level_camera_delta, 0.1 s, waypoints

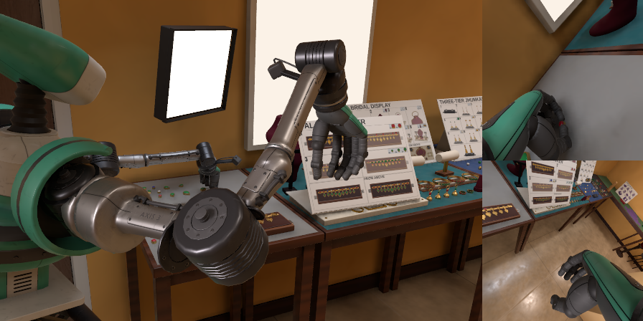R 162 262 747, -13 98 -13, 70 19 69, 36, tips 15 21 124, 21 72 125, 4 72 125, -12 73 122, -27 75 109. L -88 602 1451, 0 100 7, -5 7 -100, 1, tips 18 -34 106, 19 -56 108, 6 -44 72, -10 -40 64, -21 -39 57. Base. Camera 600, 1 31 95, 100 -2 0

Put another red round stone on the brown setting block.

R500500500500500499501t500500500i500501500l499500500 L500491499500501500499t500496498i500504498m500500498r500500498l500500500 B500500499
